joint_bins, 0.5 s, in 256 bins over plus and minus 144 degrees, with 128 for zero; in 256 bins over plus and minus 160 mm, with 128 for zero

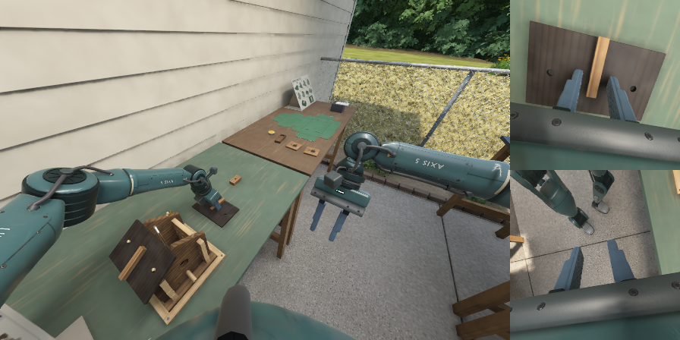R joints 81 61 -83 114 -64 89 -86, 333 -192 224, -38 33 -86, 65 76 0, 34. L joints 82 17 -118 56 -78 45 -3, 607 123 28, 20 -17 -97, -65 -76 0, 34. Torso joints 501. Base. Head -5 38. Camera 115 -8 591, 78 -7 -62, -9 -100 0

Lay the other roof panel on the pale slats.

128 128 128 128 128 128 128 79 128 128 128 128 128 128 128 0 128 128 128 128 128 128
